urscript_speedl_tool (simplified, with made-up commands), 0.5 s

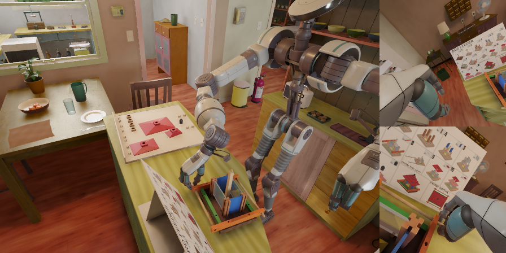R 30 776 675, 1 100 0, -93 1 -37, 3, tips 22 46 153, 34 70 154, 9 70 154. L 406 474 364, 0 100 0, 77 0 63, 15, tips 21 -33 153, 23 -83 155, 8 -54 93. Base. Camera 822, 1 56 83, 100 -2 0

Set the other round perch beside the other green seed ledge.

right: speedl(in_tool([0.000, 0.000, 0.000, 0.00, 0.00, 0.00]), a=5)
right: rq_move(242)
right: set_thumb([-0.005, -0.043, 0.014])
right: set_index([0.005, 0.022, 0.007])
right: set_middle([0.002, 0.022, 0.010])
left: speedl(in_tool([0.000, 0.000, 0.000, 0.00, 0.00, 0.00]), a=5)
left: rq_move(224)
left: set_thumb([0.000, 0.000, 0.000])
left: set_index([0.000, 0.000, 0.000])
left: set_middle([0.000, 0.000, 0.000])
set_base([0.000, 0.000, 0.000])
